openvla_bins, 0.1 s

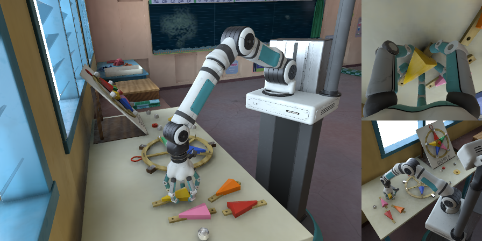R 9 272 892, 10 92 39, 3 39 -92, 64, tips 0 -39 147, 38 -13 146, 23 32 147, -24 33 147, -38 -13 147. Base. Camera 610, -5 -93 -37

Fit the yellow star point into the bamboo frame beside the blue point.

127 125 127 128 128 128 101 128 128 128 128 128 128 128 128 128 128 128 128 128 128 128 128 128 128
